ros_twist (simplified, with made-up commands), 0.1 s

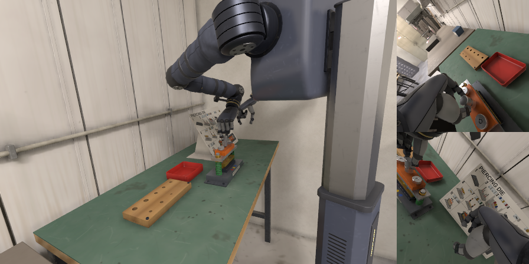R 431 -251 1014, -1 -4 -100, 76 65 -3, 25, tips 15 19 124, 15 75 125, 7 44 74, -10 41 66, -21 39 60. L 352 2 995, -1 0 -100, 25 -97 -1, 12, tips 16 -29 124, 15 -65 126, 6 -45 63, -10 -43 56, -22 -41 51. Base. Camera -240 598 1206, 78 -59 -21, -62 -78 -8

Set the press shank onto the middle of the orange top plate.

right_twist: {linear: {x: 0.000, y: 0.000, z: 0.000}, angular: {x: 0.00, y: 0.00, z: 0.00}}
right_gripper: {position: 0.025}
right_thumb: {thumb_x: 0.000, thumb_y: 0.000, thumb_z: 0.000}
right_index: {index_x: 0.000, index_y: 0.000, index_z: 0.000}
right_middle: {middle_x: 0.000, middle_y: 0.000, middle_z: 0.000}
right_ring: {ring_x: 0.000, ring_y: 0.000, ring_z: 0.000}
right_little: {little_x: 0.000, little_y: 0.000, little_z: 0.000}
left_twist: {linear: {x: 0.000, y: 0.000, z: 0.000}, angular: {x: 0.00, y: 0.00, z: 0.00}}
left_gripper: {position: 0.015}
left_thumb: {thumb_x: 0.000, thumb_y: 0.016, thumb_z: 0.000}
left_index: {index_x: -0.001, index_y: -0.018, index_z: -0.003}
left_middle: {middle_x: 0.000, middle_y: 0.000, middle_z: 0.000}
left_ring: {ring_x: 0.000, ring_y: 0.000, ring_z: 0.000}
left_little: {little_x: 0.000, little_y: 0.000, little_z: 0.000}
cmd_vel: {linear: {x: 0.000, y: 0.000}, angular: {z: 0.00}}
